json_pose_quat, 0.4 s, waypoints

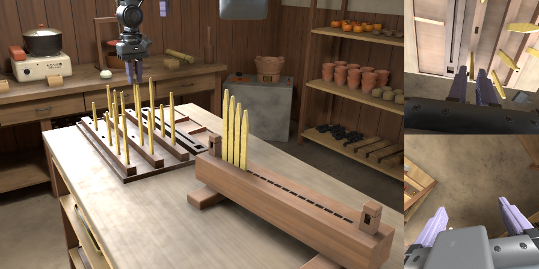R 397 -431 1193, 0 0 -100, 0 -100 0, 94. L 362 373 1050, 0 0 -100, 81 59 0, 20. Base. Camera 20 1610 1376, 9 -92 -39, -100 -9 -1
{"right": {"position": [0.397, -0.431, 1.193], "rotation": [0.000, 1.000, 0.000, 0.000], "gripper": 0.094}, "left": {"position": [0.362, 0.373, 1.050], "rotation": [0.000, -0.453, -0.891, 0.002], "gripper": 0.020}, "base": [0.000, 0.000, 0.000]}

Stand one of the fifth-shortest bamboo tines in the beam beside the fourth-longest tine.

{"left": {"position": [0.362, 0.373, 1.022], "rotation": [-0.001, -0.453, -0.891, 0.001], "gripper": 0.013}}
